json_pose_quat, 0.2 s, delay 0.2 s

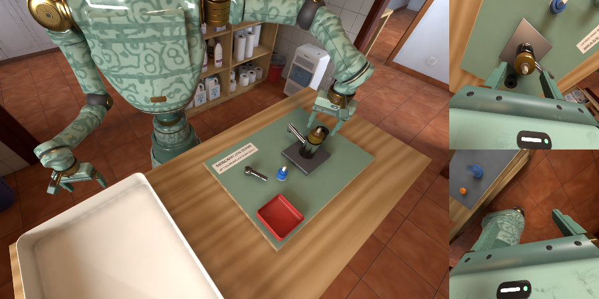R 362 -307 787, 0 0 -100, 0 -100 0, 110. L 394 553 1017, -1 0 -100, -61 -80 0, 69. Base. Camera 828 131 1505, -62 12 -78, 17 99 3
{"right": {"position": [0.362, -0.307, 0.787], "rotation": [0.000, -1.000, 0.000, 0.000], "gripper": 0.110}, "left": {"position": [0.394, 0.553, 1.017], "rotation": [0.001, 0.948, -0.320, -0.003], "gripper": 0.069}, "base": [0.000, 0.000, 0.000]}

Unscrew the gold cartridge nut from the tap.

{"left": {"position": [0.394, 0.552, 0.987], "rotation": [0.001, 0.948, -0.319, -0.002]}}
